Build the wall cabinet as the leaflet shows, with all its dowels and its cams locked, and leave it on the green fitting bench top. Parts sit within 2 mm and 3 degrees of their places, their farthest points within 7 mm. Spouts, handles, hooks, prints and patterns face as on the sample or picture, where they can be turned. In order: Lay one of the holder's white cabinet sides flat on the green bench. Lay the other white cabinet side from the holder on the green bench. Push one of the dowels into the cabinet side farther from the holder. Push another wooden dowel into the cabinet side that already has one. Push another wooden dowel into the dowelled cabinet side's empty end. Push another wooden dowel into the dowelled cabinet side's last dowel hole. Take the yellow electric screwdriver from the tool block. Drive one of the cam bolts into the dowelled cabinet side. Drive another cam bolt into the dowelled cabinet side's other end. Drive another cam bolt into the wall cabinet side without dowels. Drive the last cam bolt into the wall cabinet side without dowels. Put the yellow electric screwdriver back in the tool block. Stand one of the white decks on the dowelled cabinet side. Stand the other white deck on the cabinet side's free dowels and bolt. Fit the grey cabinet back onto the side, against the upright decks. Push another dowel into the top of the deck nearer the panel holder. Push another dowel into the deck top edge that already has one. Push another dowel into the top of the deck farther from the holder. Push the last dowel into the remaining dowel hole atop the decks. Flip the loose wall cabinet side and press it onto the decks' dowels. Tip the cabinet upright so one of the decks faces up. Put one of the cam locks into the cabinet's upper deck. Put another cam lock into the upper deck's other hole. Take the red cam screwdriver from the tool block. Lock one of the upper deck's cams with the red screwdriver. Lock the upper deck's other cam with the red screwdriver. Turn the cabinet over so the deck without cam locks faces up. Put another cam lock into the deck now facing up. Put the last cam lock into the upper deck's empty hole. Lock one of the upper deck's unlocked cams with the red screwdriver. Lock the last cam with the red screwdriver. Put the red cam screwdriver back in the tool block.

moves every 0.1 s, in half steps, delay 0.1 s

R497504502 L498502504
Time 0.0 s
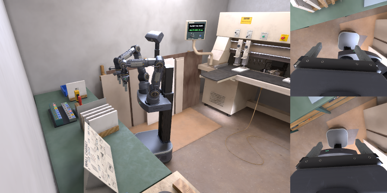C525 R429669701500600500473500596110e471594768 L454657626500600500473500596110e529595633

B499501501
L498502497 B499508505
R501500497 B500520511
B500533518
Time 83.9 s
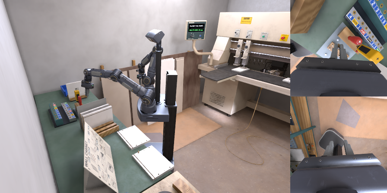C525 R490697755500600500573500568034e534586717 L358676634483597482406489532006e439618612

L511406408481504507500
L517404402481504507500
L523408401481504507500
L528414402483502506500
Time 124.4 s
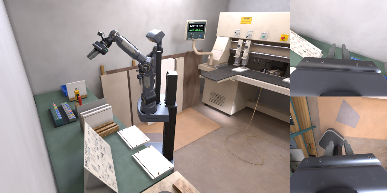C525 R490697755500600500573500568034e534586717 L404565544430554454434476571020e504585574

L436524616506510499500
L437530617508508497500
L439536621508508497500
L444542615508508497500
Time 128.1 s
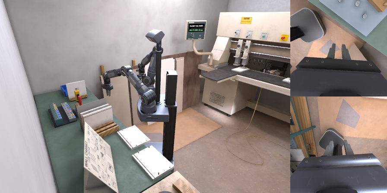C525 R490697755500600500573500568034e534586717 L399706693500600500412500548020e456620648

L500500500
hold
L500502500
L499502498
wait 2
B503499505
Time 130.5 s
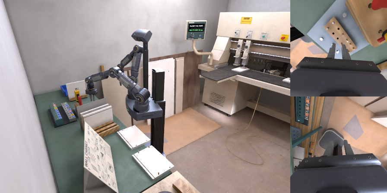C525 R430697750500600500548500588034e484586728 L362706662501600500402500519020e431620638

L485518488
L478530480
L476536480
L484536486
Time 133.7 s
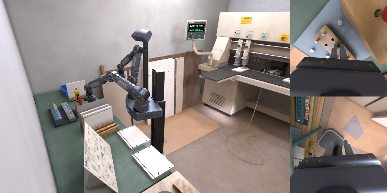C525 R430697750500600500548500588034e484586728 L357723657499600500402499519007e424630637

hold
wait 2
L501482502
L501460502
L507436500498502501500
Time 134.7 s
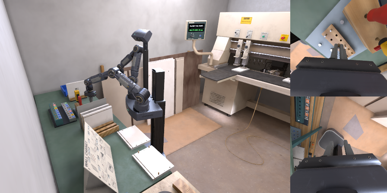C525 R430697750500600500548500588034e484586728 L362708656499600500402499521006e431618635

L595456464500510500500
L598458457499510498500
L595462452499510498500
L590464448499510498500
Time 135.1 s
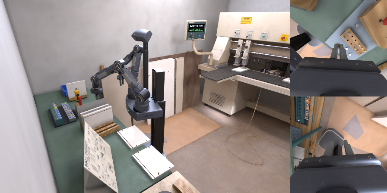C525 R430697750500600500548500588034e484586728 L382697647499600500404499528006e447599627

L590466444499510498500
L588468440499510498500
L587470436499510498500
L584474431499510498500
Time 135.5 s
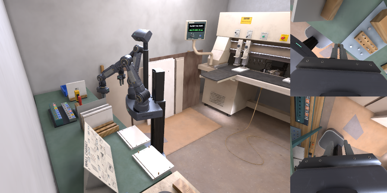C525 R430697750500600500548500588034e484586728 L401690634499600500407499536006e464588615

L582476428497510499500
L580480424497510499500
L578482421499510498500
L577484419499510498500
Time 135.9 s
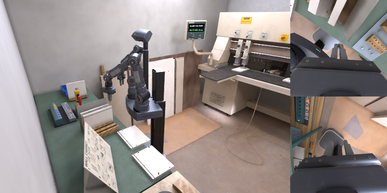C525 R430697750500600500548500588034e483586728 L419685619499600500410499543006e481583599

L574486418499508498500
L574488414497508499500
L571492413497510499500
L571494411499510498500
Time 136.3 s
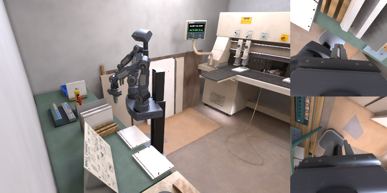C525 R430697750500600500548500588034e483586728 L435682601499600500413499549006e501586581

L567496411499508498500e601554435
L566498409497508499500
L566500409497508499500
L568502408497508499500
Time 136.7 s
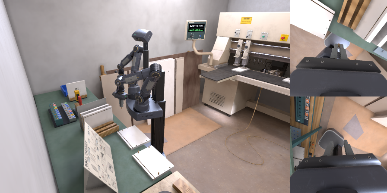C525 R430697750500600500548500588034e483586728 L450681581499600501417499555006e523597567

L565504408497508499500e584562490
L566506405499508498500e576560497
L564508406498508497500e564552505
L564510406496506498500e556546510
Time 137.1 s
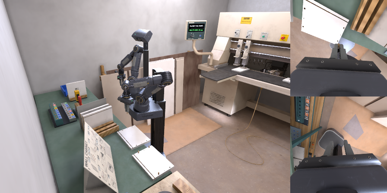C525 R430697750500600500548500588034e483586728 L464683562499600501421498561006e542611564

L566512405497506499500e547542511
L565514408499508498500e540538508
L566516405499508498500e534538505
L566518405497506499500e526538500
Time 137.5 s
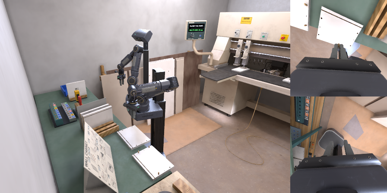C525 R430697750500600500548500588034e483586728 L478686542499600501425498566006e553621565

L566518405496506498500e520532497
L567520407496508498500e514532492
L565522408499508498500e510532486
L566524409499506498500e507536481
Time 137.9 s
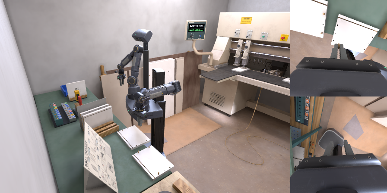C525 R430697750500600500548500588034e483586728 L492690522499600500429499570006e558629565

L566524409497506499500
L568526408497506499500
L570526409498506497500
L568528413498506497500e492538468
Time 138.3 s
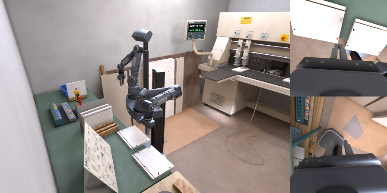C525 R430697750500600500548500588034e483586728 L505696502498600501433498574006e559636561

L570530412497506499500e488544462
L570532412497506499500e483542461
L571532413496506498500e476538458
L572532415498506497500e469542454
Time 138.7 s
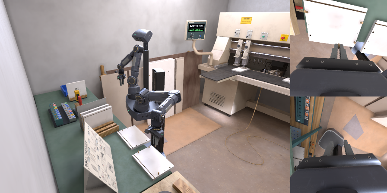C525 R430697750500600500548500588034e483586728 L519704484498600501437499578006e556644554

L571532418499506498500
L570534419497506499500
L563534428496504498500
L546534453498502497500
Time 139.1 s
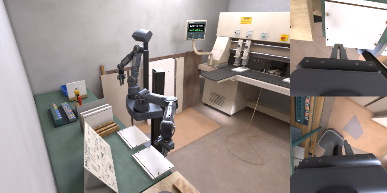C525 R430697750500600500548500588034e483587728 L534712466498600501442498581006e549653543

L528532473
L513516490497500499500
L504502500
hold
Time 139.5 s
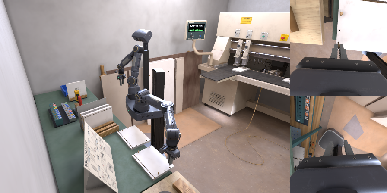C525 R430697750500600500548500588034e483587728 L540719458499600500443499582006e542659538

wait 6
L498498504
hold
hold
hold
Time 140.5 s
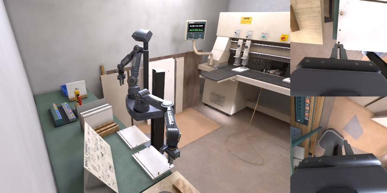C525 R430697750500600500548500588034e483587728 L540718458499600500443500582006e542659538

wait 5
L499500503
L499504503
L498510504
L498512504
L499510506
L500510504
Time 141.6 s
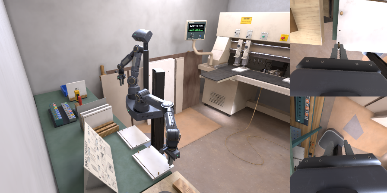C525 R430697750500600500548500588034e483587728 L540720459499600500443500582006e543660538

L499510503
L499510503
L498510504
L498510504
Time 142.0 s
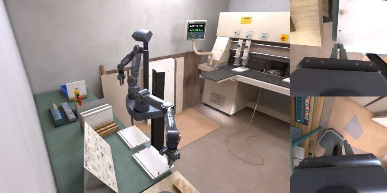C525 R430697750500600500548500588034e483587728 L540723459499600500443500582006e543661538

L499510503
L499512503
hold
hold
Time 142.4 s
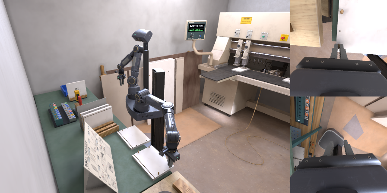C525 R430697750500600500548500588034e483586728 L540724459499600499443500582006e543662538

hold
L499508503
L499512503500500500510
hold
hold
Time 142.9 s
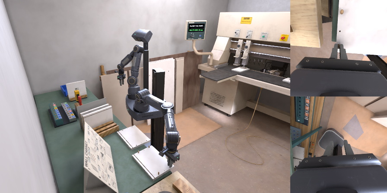C525 R430697750500600500548500588034e483586728 L540725459499600499443500582006e543662538

hold
L498496504
L498486504
L499478503
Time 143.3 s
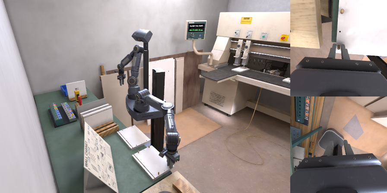C525 R430697750500600500548500588034e483587728 L540726459499600500443500582016e543663538

L499476503
L499480503
hold
hold
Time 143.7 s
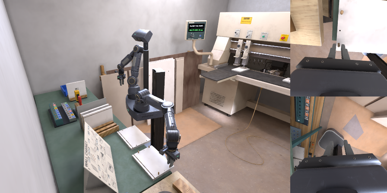C525 R430697750500600500548500588034e483587728 L540722459499600500443500582016e543660538

L498498504
L498498504500500500484
hold
hold
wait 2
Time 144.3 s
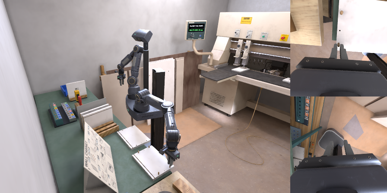C525 R430697750500600500548500588034e483587728 L540722459499600500443500582001e543660538

hold
L499504503
L499516503
L499524503
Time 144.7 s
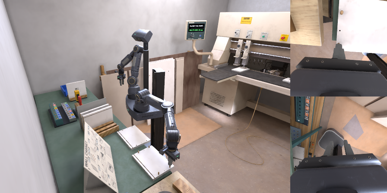C525 R430697750500600500548500588034e483587728 L540722459499600500443500582000e543660538

L499530503
L499532503
L499528503
hold
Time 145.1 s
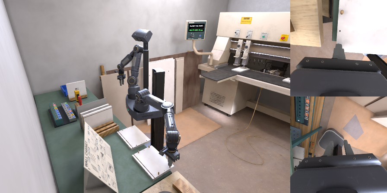C525 R430697750500600500548500588034e483586728 L540724459499600499443500582000e543662538

hold
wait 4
L499504503
L498478501500498500540
L495434496492490503540
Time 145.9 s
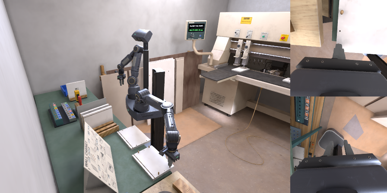C525 R430697750500600500548500588034e484587728 L540724459499600500443500582000e542662537

L492394491485480507540
L492374486480474510540
L488368481480470513540
L485368483480470513533
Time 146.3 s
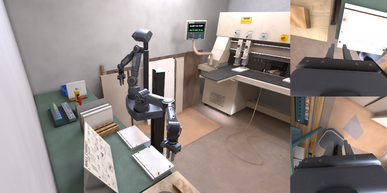C525 R430697750500600500548500588034e483587728 L539704456496599490433504574033e545651540

L482366486478470514500
L477368493479472515500
L473366498482474516500e490452514
L470370505482476516500e491454513
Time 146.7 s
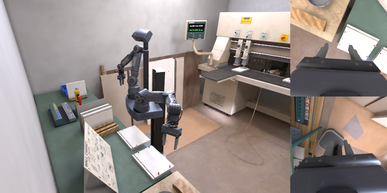C525 R430697750500600500548500588034e483587728 L536679453490596475419507559066e545638545

L465370508482476516500e489452516
L460374515483478515500
L453372520485480517500
L449380525485482517500
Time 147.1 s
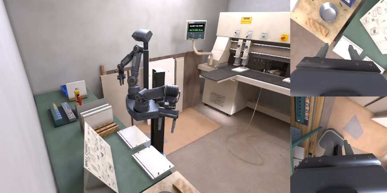C525 R430697750500600500548500588034e483586728 L528647454484590459408502540066e543627550

L447382528486484518500
L441384534487486517500
L434386539487486517500
L430394543489488516500
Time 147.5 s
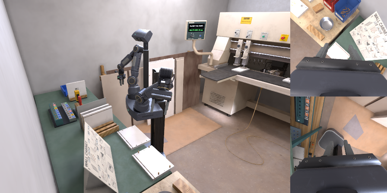C525 R430697750500600500548500588034e483586728 L518624458479583449405495530066e539615556

L426398548490490518500
L420402553492490517500e471464521
L417412556493492516500e469468519
L412416560493494516500e466466521
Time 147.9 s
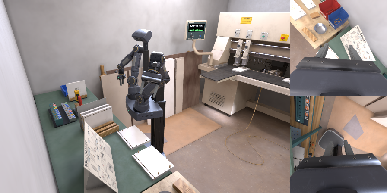C525 R430697750500600500548500588034e483586728 L501598469474575440404483521066e533605562

L407420563494494518500e463466523
L403430568496494517500e463468521
L401438569498496515500
L401448571500498514500
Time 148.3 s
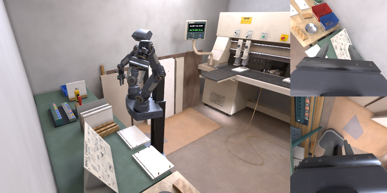C525 R430697750500600500548500588034e483586728 L481581482468569435405472517066e525597568

L396456575501498513500
L392464577503498512500
L393472578505498511500
L393482578506498510500
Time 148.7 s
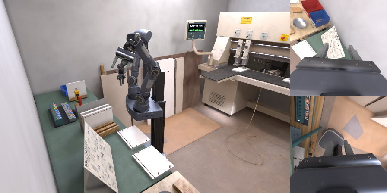C525 R430697750500600500548500588034e483586728 L458571498463567435408462514066e515591573

L393490581506500510500
L391498582508500509500
L390506585510500508500
L394516583510498505500
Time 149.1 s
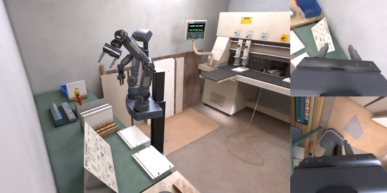C525 R430697750500600500548500588034e483586728 L435569515459567439411455511066e504587579

L397526584512500504500
L400534581514500503500
L403540582515498502500e442492539
L404548584517496501500
